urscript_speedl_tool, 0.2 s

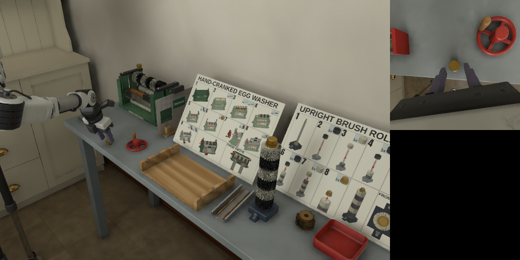R -369 714 1193, 17 94 29, 86 0 -51, 42. Base. Camera 1529, 0 49 87, 100 0 0

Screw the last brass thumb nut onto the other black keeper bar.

speedl(in_tool([0.001, -0.001, 0.074, -0.03, 0.02, -0.01]), a=5)
rq_move(159)
set_base([0.000, 0.000, 0.00])
